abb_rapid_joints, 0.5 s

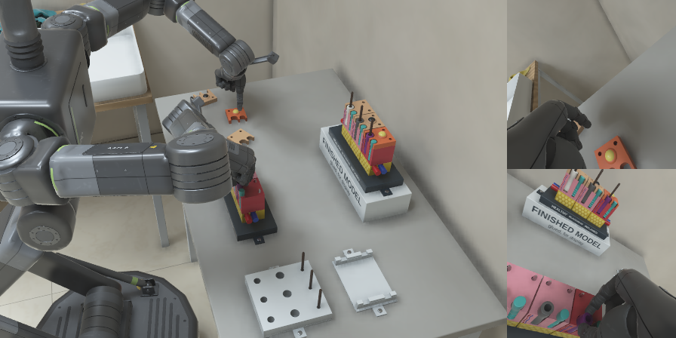R joints 106 18 -114 123 52 -80 117, 409 -20 126, 3 1 -100, 100 -6 3, 4, tips 16 34 124, 16 60 126, 7 45 63, -10 43 56, -22 42 51. L joints 89 58 -105 106 64 -105 148, 419 391 74, 0 0 -100, 16 -99 0, 53, tips 15 0 125, 15 -93 126, 6 -44 74, -10 -40 66, -21 -39 60. Torso joints 278. Base. Camera 381 -965 1037, 5 73 -68, 100 -7 -1
T_ROB_R: MoveAbsJ [105.8,18.2,-114.3,123.0,51.7,-80.5,117.2], vmax, fine, tool0;
T_ROB_R: g_MoveTo 3.8;
T_ROB_R: Set_thumb [16.2,33.6,124.2];
T_ROB_R: Set_index [16.0,60.1,125.5];
T_ROB_R: Set_middle [6.9,44.7,62.6];
T_ROB_R: Set_ring [-10.4,42.5,55.5];
T_ROB_R: Set_little [-22.0,41.6,50.5];
T_ROB_L: MoveAbsJ [89.3,57.8,-104.6,105.6,64.0,-105.1,148.2], vmax, fine, tool0;
T_ROB_L: g_MoveTo 53.4;
T_ROB_L: Set_thumb [15.2,0.0,124.9];
T_ROB_L: Set_index [15.3,-93.4,125.8];
T_ROB_L: Set_middle [6.0,-43.6,74.2];
T_ROB_L: Set_ring [-9.9,-40.0,66.3];
T_ROB_L: Set_little [-21.0,-39.5,59.8];
Set_torso [277.7];
Set_base [0.0,0.0,0.0];

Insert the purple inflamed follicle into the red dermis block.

T_ROB_R: MoveAbsJ [105.3,17.6,-115.6,122.5,50.7,-79.7,118.1], vmax, fine, tool0;
T_ROB_R: g_MoveTo 0.0;
T_ROB_R: Set_thumb [17.3,44.4,121.2];
T_ROB_R: Set_index [17.5,49.5,122.2];
T_ROB_R: Set_middle [6.9,44.8,62.6];
T_ROB_R: Set_ring [-10.6,42.8,55.3];
T_ROB_R: Set_little [-21.5,41.6,50.4];
T_ROB_L: MoveAbsJ [88.9,57.6,-104.8,105.2,63.8,-104.7,148.3], vmax, fine, tool0;
T_ROB_L: g_MoveTo 53.7;
T_ROB_L: Set_thumb [15.2,0.2,124.9];
T_ROB_L: Set_index [15.3,-93.6,125.7];
T_ROB_L: Set_middle [6.0,-43.6,74.3];
T_ROB_L: Set_ring [-9.7,-40.0,66.6];
T_ROB_L: Set_little [-20.7,-39.5,60.0];
Set_torso [281.1];
